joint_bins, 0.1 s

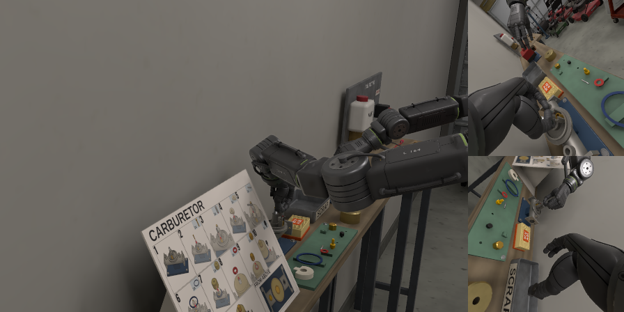R joints 61 77 -79 119 57 -30 -11, 504 -269 144, 42 -15 -89, 52 85 11, 62, tips 13 2 105, 20 77 105, 5 77 105, -8 34 56, -18 33 50. L joints 67 16 -73 60 97 -64 -62, 579 -5 101, 5 -3 -100, 7 100 -3, 0, tips 15 -31 91, 16 -44 92, 5 -36 59, -8 -34 52, -18 -33 48. Torso joints 858. Base. Camera 95 1419 661, 39 -88 -27, -91 -42 5

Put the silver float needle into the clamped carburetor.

128 128 128 128 128 128 128 196 128 128 128 128 128 128 128 128 128 128 128 128 128 128 128 127 129 128 131 126 130 128 2 128 128 128 128 128 128 128 128 128 128 128 128 128 128 128 128 128 128 128
